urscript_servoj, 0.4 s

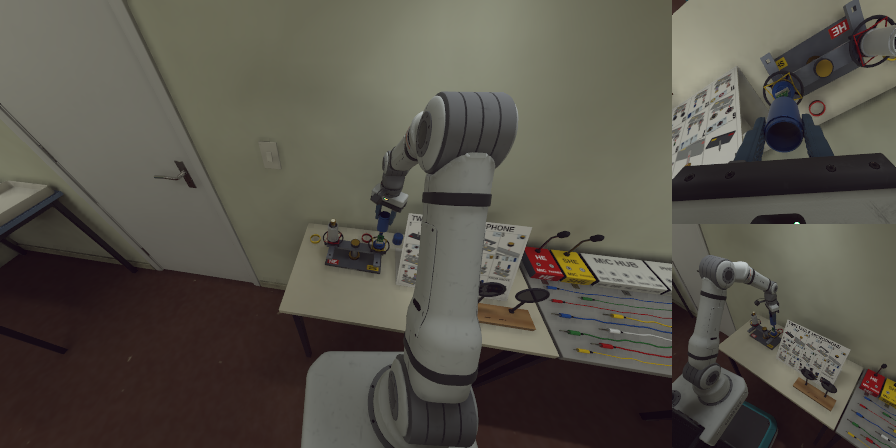R joints 2 30 102 0 48 -147, 591 -21 267, -1 0 -100, 57 82 0, 41. Torso joints 597. Base. Camera 5 151 849, 69 0 -72, 1 -100 0
servoj([0.0406, 0.5279, 1.7882, 0.0053, 0.8305, -2.5739])
rq_move(160)
set_torso([0.597])
set_base([0.000, 0.000, 0.0000])

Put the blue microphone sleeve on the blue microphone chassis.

servoj([0.0407, 0.6076, 1.8225, 0.0059, 0.7157, -2.5748])
rq_move(163)
set_base([0.000, 0.000, -0.0002])
